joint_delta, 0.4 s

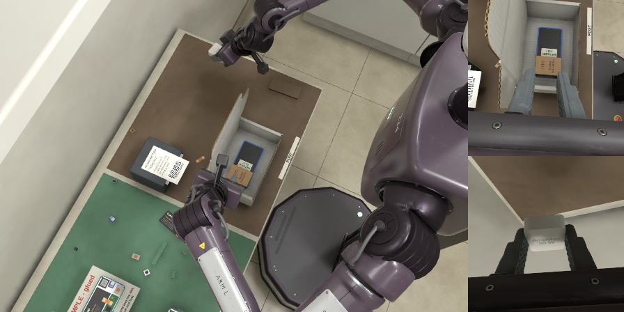R joints 61 47 -87 90 -44 -43 -53, 591 -232 163, 53 -12 -84, 21 98 0, 39. L joints 39 61 -55 110 -61 6 36, 409 125 231, 0 -64 -77, -100 0 0, 23. Torso joints 881. Base. Camera 296 472 1345, 10 -34 -94, -91 -41 5

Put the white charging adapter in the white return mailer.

R498677396688684603226495 L530461530372503660442497 T501 B500500500
